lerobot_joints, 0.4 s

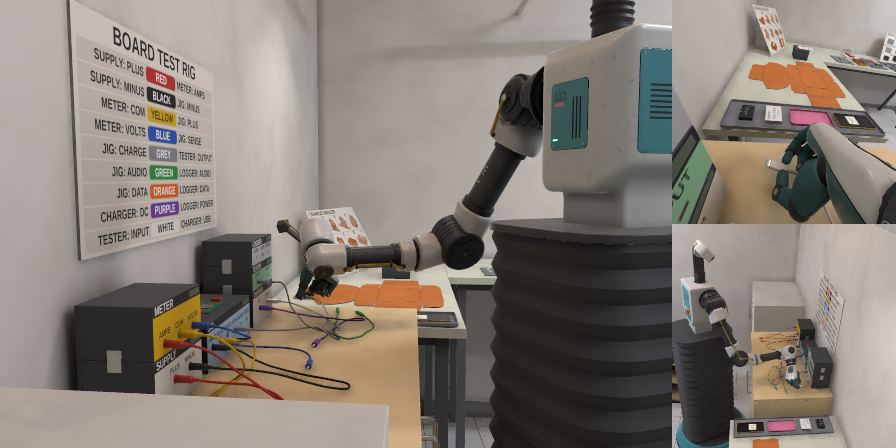R joints 8 28 80 -16 -97 137, 375 -569 900, 31 -31 -90, -71 -70 0, 2, tips 18 34 106, 19 57 108, 7 45 63, -10 42 56, -22 42 51. Torso joints 449. Base. Camera 699 767 1198, -29 -95 -8, -96 29 -1
{"j1.pos": 8.4, "j2.pos": 28.3, "j3.pos": 80.0, "j4.pos": -15.7, "j5.pos": -96.9, "j6.pos": 137.1, "grip.pos": 2, "thumb_x.pos": 17.8, "thumb_y.pos": 34.1, "thumb_z.pos": 106.1, "index_x.pos": 18.6, "index_y.pos": 57.5, "index_z.pos": 108.1, "middle_x.pos": 6.6, "middle_y.pos": 45.0, "middle_z.pos": 62.8, "ring_x.pos": -9.7, "ring_y.pos": 42.2, "ring_z.pos": 55.9, "little_x.pos": -22.0, "little_y.pos": 41.8, "little_z.pos": 50.9, "t1.pos": 449.2, "forward.pos": 0.0, "left.pos": 0.0, "turn_left.pos": 0.0}

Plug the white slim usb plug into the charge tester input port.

{"j1.pos": 7.3, "j2.pos": 28.9, "j3.pos": 92.8, "j4.pos": -16.0, "j5.pos": -97.2, "j6.pos": 122.4, "grip.pos": 0, "thumb_x.pos": 17.9, "thumb_y.pos": 37.3, "thumb_z.pos": 104.7, "index_x.pos": 18.5, "index_y.pos": 53.4, "index_z.pos": 105.9, "middle_x.pos": 6.6, "middle_y.pos": 44.9, "middle_z.pos": 63.7, "ring_x.pos": -9.9, "ring_y.pos": 42.0, "ring_z.pos": 56.1, "little_x.pos": -21.4, "little_y.pos": 41.2, "little_z.pos": 51.0, "t1.pos": 449.2, "forward.pos": 0.1, "left.pos": 0.0, "turn_left.pos": 0.0}
